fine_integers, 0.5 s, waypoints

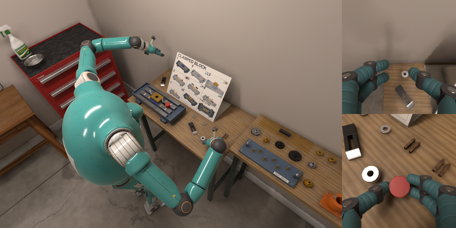R 455 -271 28, 33 51 -79, 84 -55 0, 25, tips 0 -21 145, 12 20 146, -12 21 146. L 559 395 226, 69 8 -72, 12 -99 0, 30, tips 0 24 145, 12 -23 146, -12 -23 146. Base. Camera 5 -710 1066, 28 56 -78, 82 -56 -11
45527,-27055,2821,-23923,-12959,-8116,2463,0,-2129,14481,1151,1999,14582,-1151,2090,14623,55871,39475,22570,-28694,-1665,-11520,2985,0,2372,14526,1151,-2334,14621,-1152,-2313,14632,0,0,0

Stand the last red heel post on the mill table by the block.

43798,-19054,9553,-23211,-13927,-7750,978,0,-759,14011,1152,1014,14294,-1151,844,14242,55864,39513,22656,-28689,-1665,-11535,3001,0,2367,14532,1152,-2344,14615,-1152,-2324,14627,-3,-12,1
